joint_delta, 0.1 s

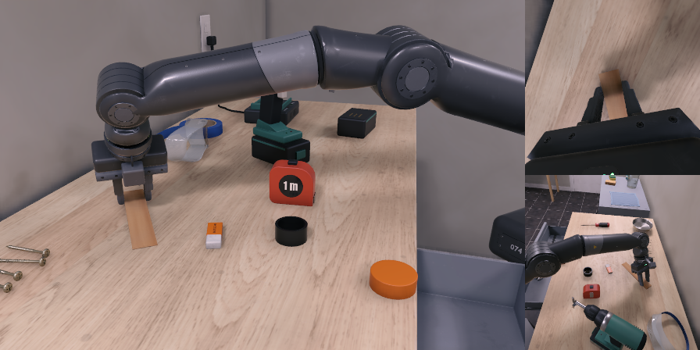R joints 15 66 -11 34 -19 76 -97, 795 -352 915, -7 -47 -88, -99 14 0, 35. Camera 928 396 1244, -43 -82 -38, -89 46 -1

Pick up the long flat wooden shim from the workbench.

R497483501522498489494490
